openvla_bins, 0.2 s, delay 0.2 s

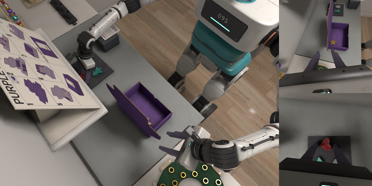R -309 -88 1074, -28 57 78, -57 -75 34, 67. L 103 182 740, -45 8 89, 51 -79 34, 50. Base. Camera 1767, 0 -41 -91

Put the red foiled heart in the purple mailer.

128 128 128 128 128 128 122 128 128 128 128 128 128 100 128 128 128
